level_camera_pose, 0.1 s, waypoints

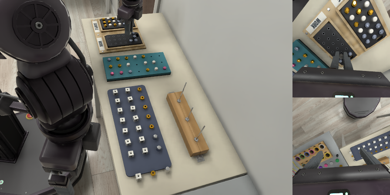R -76 435 172, 0 100 0, 9 0 100, 110. L 6 635 800, 0 100 0, 47 0 88, 11. Base. Camera 693, 10 80 59, 99 -12 0
R481609293500600500509500600110 L501659450500600500547500588011 B500500500

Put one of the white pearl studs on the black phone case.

L502664450500600500547500588000
